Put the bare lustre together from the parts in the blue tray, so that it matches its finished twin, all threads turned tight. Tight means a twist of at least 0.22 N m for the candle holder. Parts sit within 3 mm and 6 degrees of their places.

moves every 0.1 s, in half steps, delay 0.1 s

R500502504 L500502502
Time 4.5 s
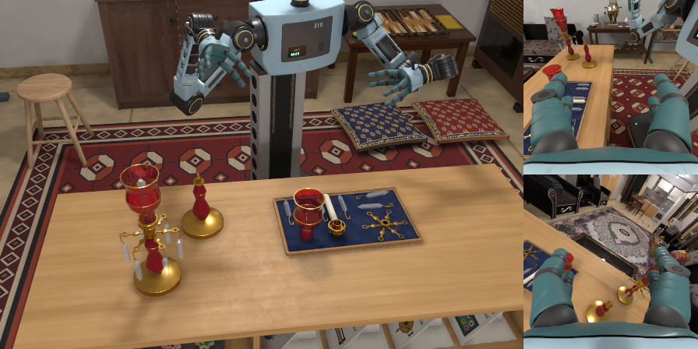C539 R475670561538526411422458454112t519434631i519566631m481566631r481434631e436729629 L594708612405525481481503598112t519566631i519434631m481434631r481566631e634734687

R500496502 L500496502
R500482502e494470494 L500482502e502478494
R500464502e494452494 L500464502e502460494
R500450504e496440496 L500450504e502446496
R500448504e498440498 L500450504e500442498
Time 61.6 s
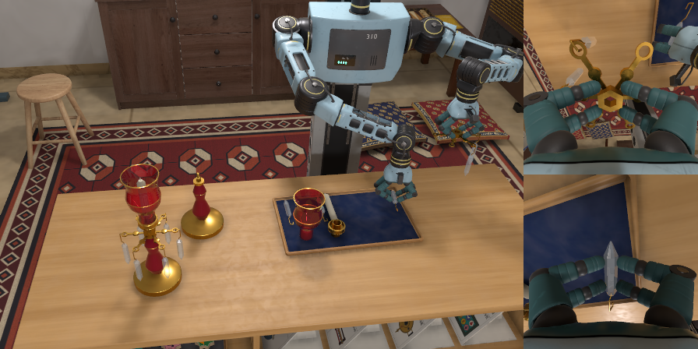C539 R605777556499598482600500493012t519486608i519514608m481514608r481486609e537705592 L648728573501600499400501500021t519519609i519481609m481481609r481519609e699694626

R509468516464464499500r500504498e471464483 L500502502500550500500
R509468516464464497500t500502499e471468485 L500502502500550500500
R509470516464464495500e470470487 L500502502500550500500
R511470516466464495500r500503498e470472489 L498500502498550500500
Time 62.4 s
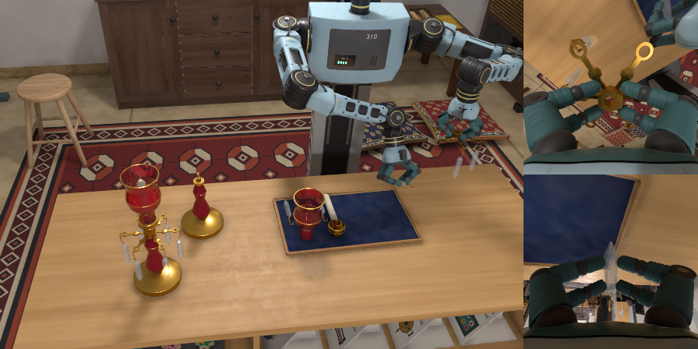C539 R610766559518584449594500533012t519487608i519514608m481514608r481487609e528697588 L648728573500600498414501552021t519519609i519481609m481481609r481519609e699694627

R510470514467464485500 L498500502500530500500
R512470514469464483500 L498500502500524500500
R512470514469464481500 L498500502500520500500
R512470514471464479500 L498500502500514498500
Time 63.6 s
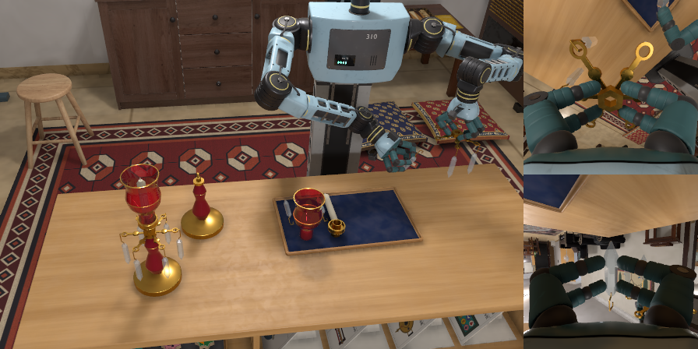C539 R617750565573540445561500579012t519487608i519515608m481514608r481487609e508699589 L648728573500600498428501569021t519519609i519481609m481481609r481519609e699694627

R514472512483466471500
R514472510483466471500e463550529
R516474511485466469500e469564537
R518474511485466469500
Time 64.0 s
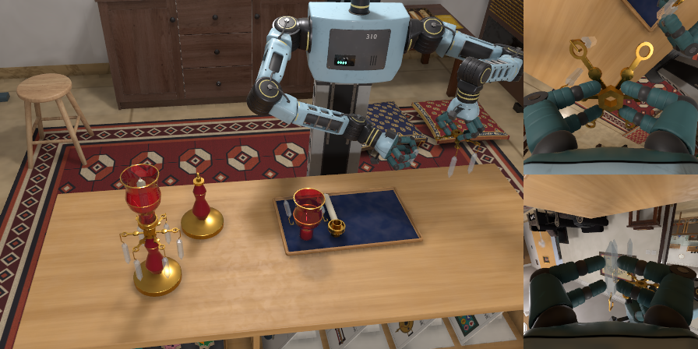C539 R620744567587523456545499589012t519487608i519515608m481514608r481487609e501706593 L648728573500600499428501569021t519519609i519481609m481481609r481519609e699694626

R518478511489470472500
R524476513489472474500
R518490503493478478500e537668637
R516502491494486486500e560644628
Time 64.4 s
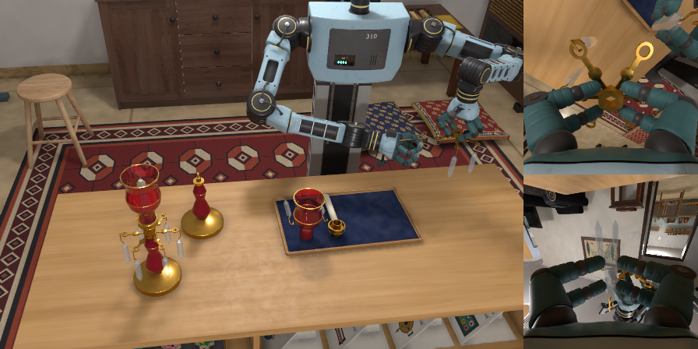C539 R625739569596506472528500596012t519487608i519515608m481514608r481487609e499721602 L648728572500600499428501569021t519519609i519481609m481481609r481519609e699694627

R513512484498494490500e561594592
R510508488m500498499r500503498
hold
hold
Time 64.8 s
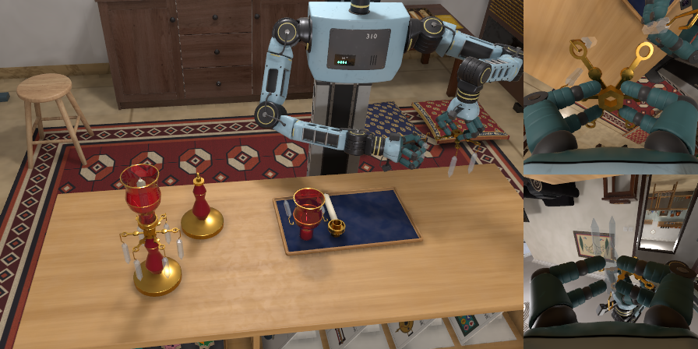C539 R628739568597500477523500597011t519487608i519514608m481514608r481487608e507739618 L648728573500600499428501569021t519519609i519481609m481481609r481519609e699694627

R498502500 L498500502
hold
hold
R510502500
R522502501498502498500
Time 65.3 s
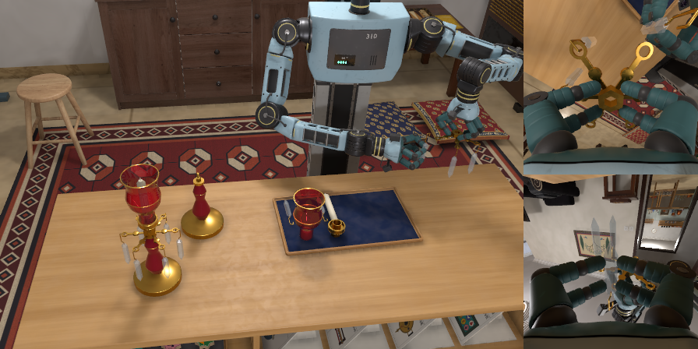C539 R628739567597500476524500597011t519487608i519514608m481514608r481487608e508740619 L648728573500600499428501569021t519519609i519481609m481481609r481519609e699694626

R530502501498504498500
R532502501
R526500501500504498500
R518502499
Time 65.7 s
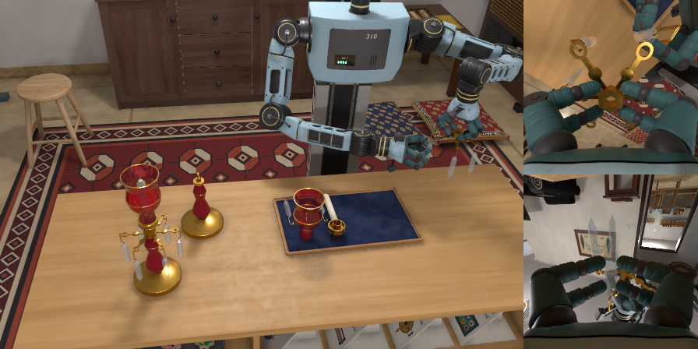C539 R632739567597499475525500597011t519487608i519514608m481514608r481487608e512740619 L648728572500600499428501569021t519519609i519481609m481481609r481519609e699694627

R510504500500502498500
R504508500
R500514502
R500518502
